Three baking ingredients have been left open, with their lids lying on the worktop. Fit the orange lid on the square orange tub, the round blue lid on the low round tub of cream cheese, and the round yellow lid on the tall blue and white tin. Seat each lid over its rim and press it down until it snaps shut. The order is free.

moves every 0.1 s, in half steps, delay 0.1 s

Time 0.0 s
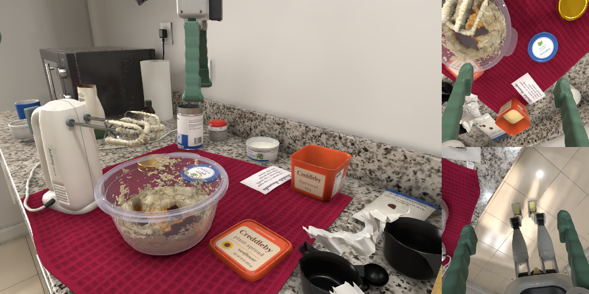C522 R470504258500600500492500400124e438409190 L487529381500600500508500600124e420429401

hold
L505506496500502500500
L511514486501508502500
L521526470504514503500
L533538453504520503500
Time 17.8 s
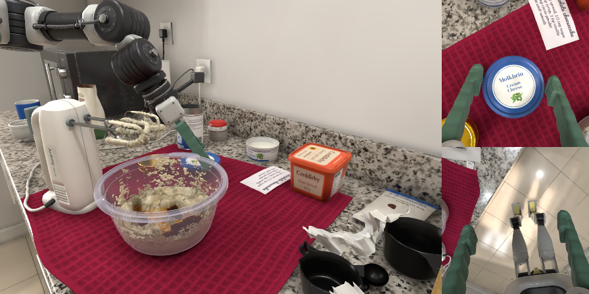C522 R470504258500600500492500400124e438409190 L487571403548587513526500403098e382498421

hold
L502500504500498500500
L505498515500494500500
L511494532500488500500
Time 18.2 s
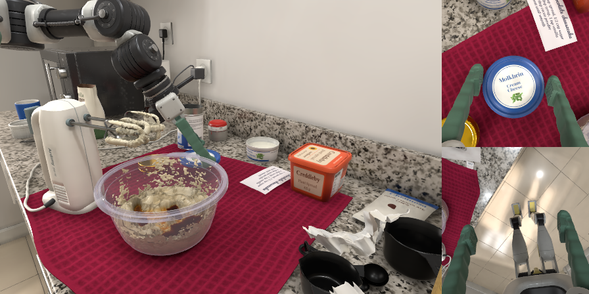C522 R470504258500600500492500400124e438409190 L487570404548587513527500404098e383497421

L519486559500478500500
L529480579500470500500
L539476583501468502500
L545476576503468501500
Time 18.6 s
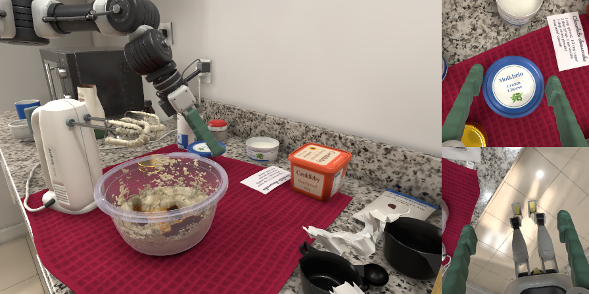C522 R470504258500600500492500400124e438409190 L492567416546587520541499409098e387494422

L540480556502476499500
L528488535502484499500
L512496516
hold
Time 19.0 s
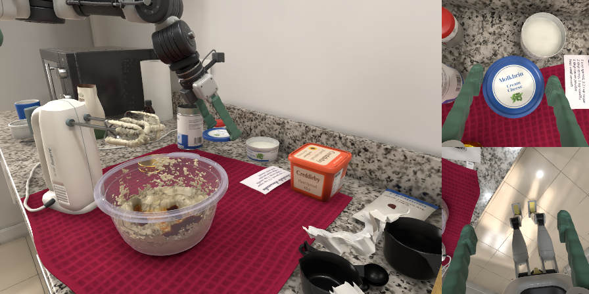C522 R470504258500600500492500400124e438409190 L500563429541587528557500418098e398482422

L500500500
hold
L503500501
L512500503501500497500
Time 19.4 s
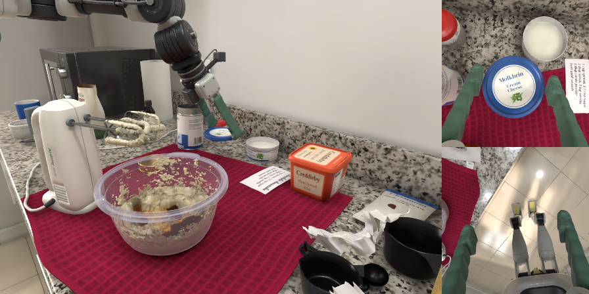C522 R470504258500600500492500400124e438409190 L500563429541587529558500418098e399482422

L524502504502500495500
L545504507504500494500
L564506509506500493500
L578508510504500494500e576452482
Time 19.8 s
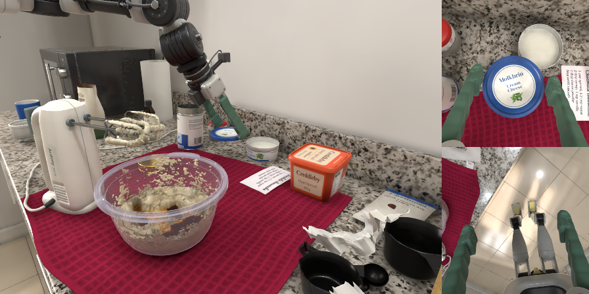C522 R470504258500600500492500400124e438409190 L506563430543585531558500419098e403478421

L582508510502500495500e578462474
L575506509503500492500
L559506507505500491500
L533510504
